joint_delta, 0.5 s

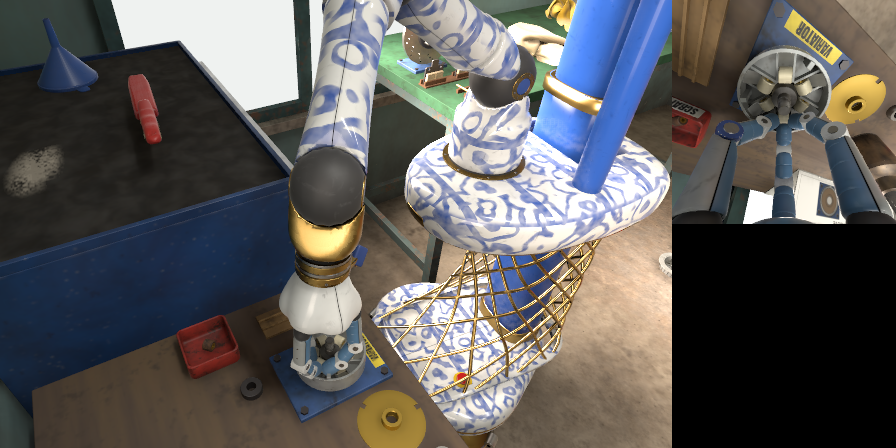R joints -6 49 45 85 -41 55 -39, 529 317 854, 10 8 -99, -16 98 6, 5, tips 0 -15 147, 12 7 147, -3 1 144. Torso joints 470. Camera 634 645 1366, -29 -71 -64, -93 37 0

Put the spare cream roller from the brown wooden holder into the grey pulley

R499503497502498495502495t500505498i496495498m500500500
